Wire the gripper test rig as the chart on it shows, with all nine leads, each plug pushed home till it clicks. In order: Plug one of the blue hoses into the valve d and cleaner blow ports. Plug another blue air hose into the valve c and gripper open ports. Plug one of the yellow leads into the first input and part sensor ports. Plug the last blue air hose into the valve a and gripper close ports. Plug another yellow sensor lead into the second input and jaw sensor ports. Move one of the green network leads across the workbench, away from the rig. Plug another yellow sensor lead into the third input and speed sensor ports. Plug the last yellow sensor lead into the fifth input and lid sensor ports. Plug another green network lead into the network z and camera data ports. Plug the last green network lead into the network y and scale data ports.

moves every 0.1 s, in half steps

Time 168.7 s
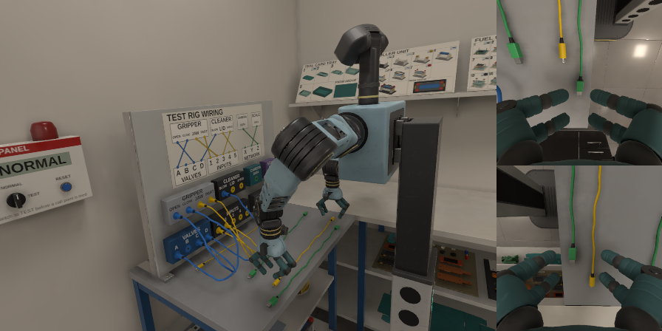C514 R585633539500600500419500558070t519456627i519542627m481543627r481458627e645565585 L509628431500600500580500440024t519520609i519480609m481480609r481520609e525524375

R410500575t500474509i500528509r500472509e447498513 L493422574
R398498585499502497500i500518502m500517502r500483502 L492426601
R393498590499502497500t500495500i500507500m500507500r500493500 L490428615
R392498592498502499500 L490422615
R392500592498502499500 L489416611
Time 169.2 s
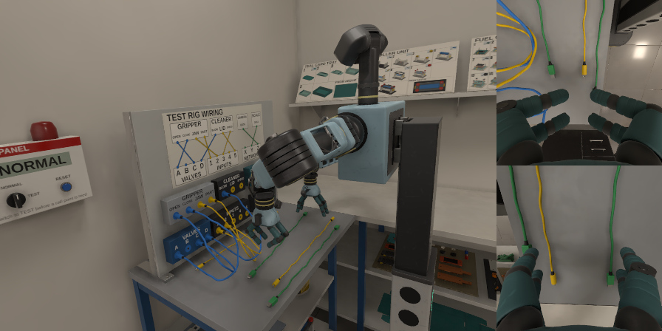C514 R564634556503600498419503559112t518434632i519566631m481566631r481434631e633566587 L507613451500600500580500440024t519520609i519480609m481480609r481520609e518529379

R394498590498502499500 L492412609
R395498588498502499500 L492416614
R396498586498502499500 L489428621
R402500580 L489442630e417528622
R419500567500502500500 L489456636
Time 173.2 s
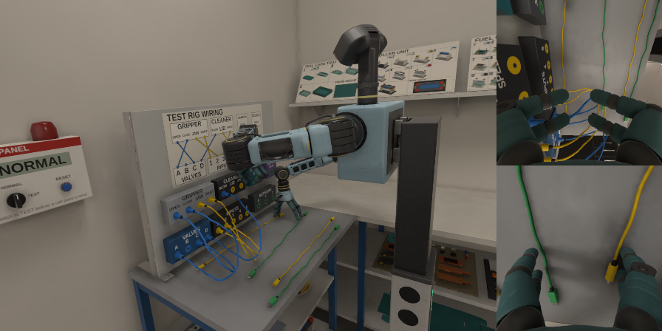C514 R540646572509599494421511560112t518434632i519566631m481567631r481434631e609570580 L498587524500600500580500440024t519520609i519480609m481480609r481520609e492537448

hold
R506500494
R503500497
hold
hold
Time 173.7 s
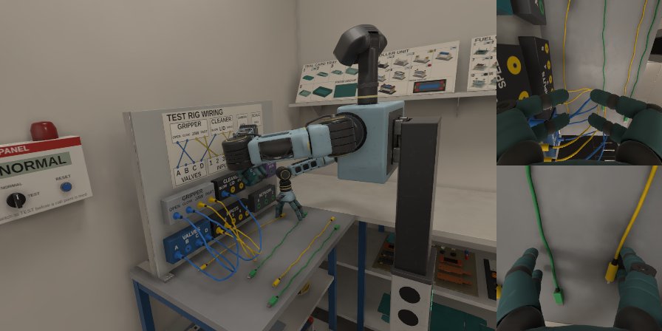C514 R541646571509599493421511560112t518434632i519566631m481567631r481434631e610570580 L498587524500600500580500440024t519520609i519480609m481480609r481520609e492537448

R500478500t500505500i500495500m500495500r500505500
R497456503t500512500i500488500m500488500r500512500
R485436518504500506500
R476428532509500512500t500510499i500489499m500489499r500511499
R468440542512500515500t500510499i500490499m500489499r500510499
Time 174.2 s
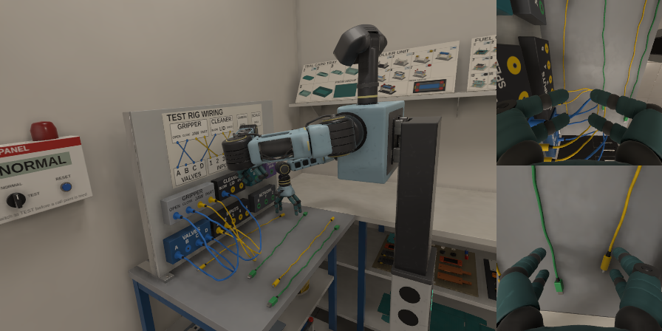C514 R539638573506600495420508560092t519446632i519554631m481555631r481446631e611568582 L498587524500600500580500440024t519520609i519480609m481480609r481520609e492537448

R471458541510500514500t500511498i500489498m500489498r500511498
R479476529507500509500t500512490i500488491m500488491r500512491
R488488515504500506500t500515485i500485486m500485486r500515486
Rt500515483i500484483m500484483r500516483
Rt500511488i500487487m500487487r500513487
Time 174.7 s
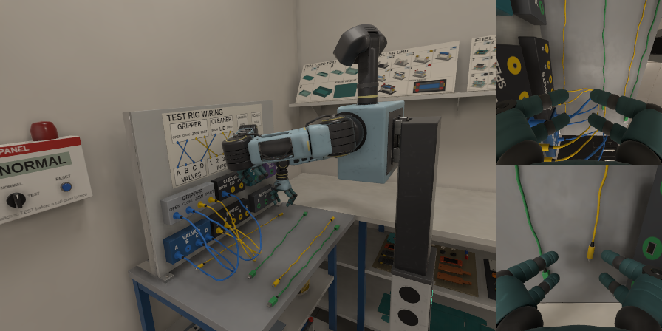C514 R535633579500600500420500560050t519468617i519534619m481534619r481466619e611565584 L498587524500600500580500440024t519520609i519480609m481480609r481520609e492537448

Rt500509492i500491490m500491490r500509490
Rt500508496i500492494m500492494r500508494
Rt500503498i500493497m500493497r500507497
Rt500504500i500497499m500497499r500503499
Rt500501499i500499499m500499499r500501499
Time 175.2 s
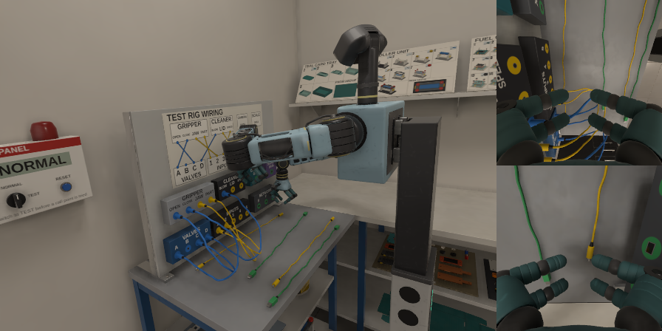C514 R535633579500600500420500560027t519479609i519522609m481522609r481478609e611565584 L498587524500600500580500440024t519520609i519480609m481480609r481520609e492537448

Rt500504499i500496498m500496498r500504498
Rt500501500i500499500m500499500r500501500
Rt500502499i500496498m500497498r500504498
Rt500499501i500500501m500500501r500500501
hold
Ri500501501r500499501
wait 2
Rt500492504i500509504m500508504r500491504
Rt500480515i500522519m500522519r500478519
Rt500469520i500534521m500534521r500466521
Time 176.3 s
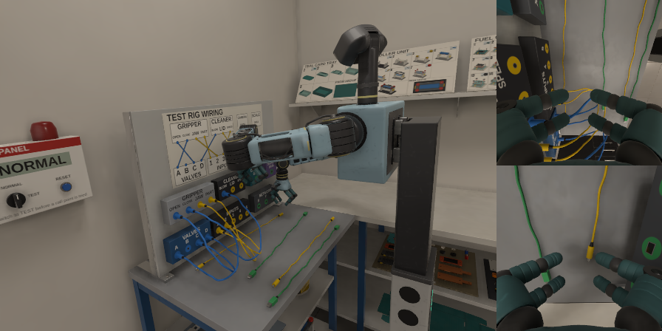C514 R535633579500600500420500560050t519467620i519533620m481532621r481467620e611565584 L498587524500600500580500440024t519520609i519480609m481480609r481520609e492537448

Rt500464516i500535516m500536516r500465516
hold
Rt500488502i500516501m500515501r500484501
Rt500495500m500507500
Ri500504500r500496500
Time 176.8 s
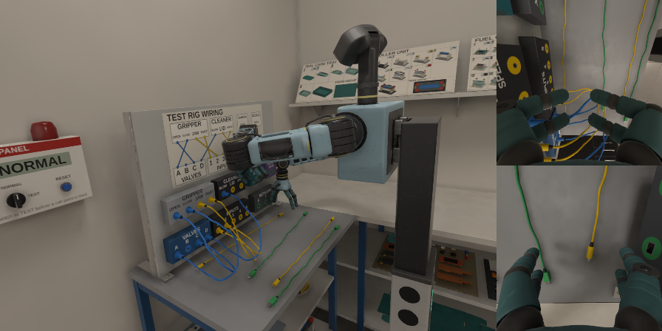C514 R535633579500600500420500560112t519434632i519566631m481566631r481434631e611565584 L498587524500600500580500440024t519520609i519480609m481480609r481520609e492537448

hold
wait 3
R508504482496504494500
R516510467491510488500
R516526459488514485500
R514540460488514485500
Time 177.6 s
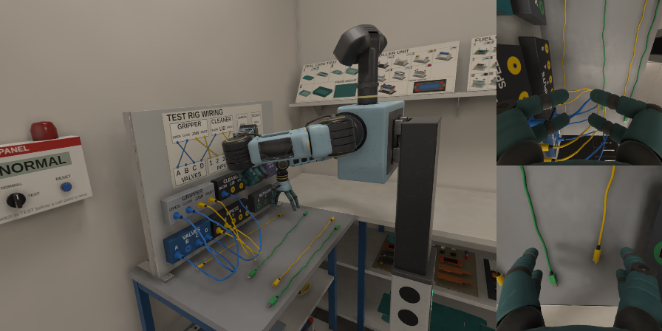C514 R536634576503600497422504562112t519434631i519566631m481566631r481434631e610567583 L498587524500600500580500440024t519520609i519480609m481480609r481520609e492537448

R505552474e475514481
R500554487
R499550496
R505540498
R514526490
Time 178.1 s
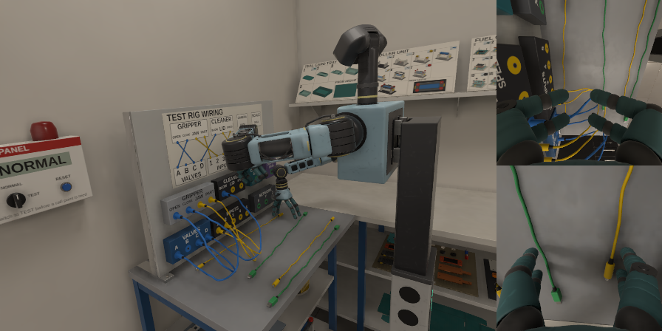C514 R537644572509599493426511566112t519434631i519566631m481566631r481434631e607569579 L498587524500600500580500440024t519520609i519480609m481480609r481520609e492537448

R523512483
R520504484
R515500488
hold
hold
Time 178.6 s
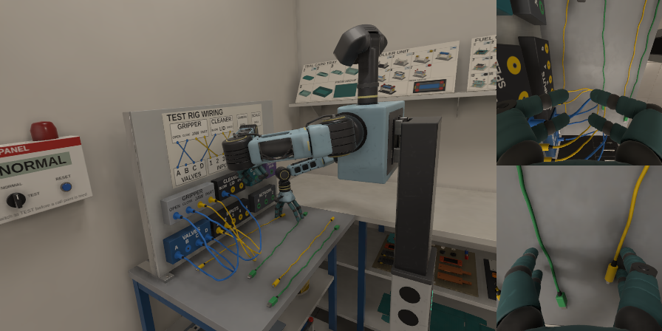C514 R540646570508599493425511566112t519434631i519566631m481566631r481434631e609570580 L498587524500600500580500440024t519520609i519480609m481480609r481520609e492537448

hold
R500478500t500506500i500494500m500494500r500506500
R496454505t500512500i500488500m500488500r500512500
R486434521504504506500i500488500r500512500
R478426539509508510500t500510499i500489499m500490499r500511499
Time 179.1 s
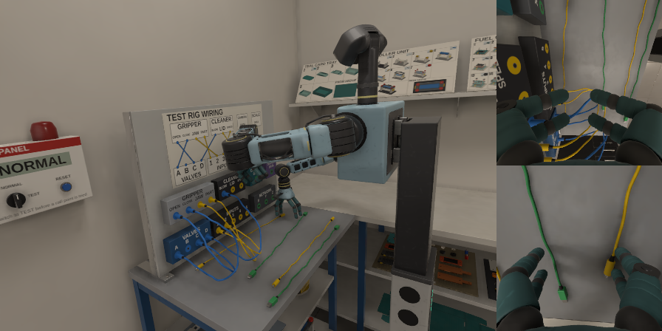C514 R539641571507599493426510566096t519444632i519556631m481557632r481443631e610569581 L498587524500600500580500440024t519520609i519480609m481480609r481520609e492537448

R473438548512510513500t500510499i500489499m500490499r500511499
R474458544512508513500t500511497i500489496m500489498r500511496
R482476532t500512489i500488489m500488491r500512489
Rt500517483i500482483m500485486r500518483
Rt500515484i500485484m500484483r500515484
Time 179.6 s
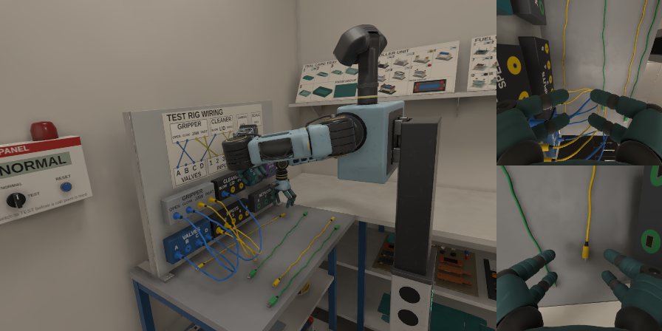C514 R535633579500600499429500570058t518463621i519538622m481539624r481462622e610566584 L498587524500600500580500440024t519520609i519480609m481480609r481520609e492537448

Rt500511489i500488488m500487487r500512488
Rt500509493i500491492m500491490r500509492
Rt500508497i500492496m500492495r500508496
Rt500502499i500498498m500493497r500502498
Rt500502499i500497499m500498498r500503499
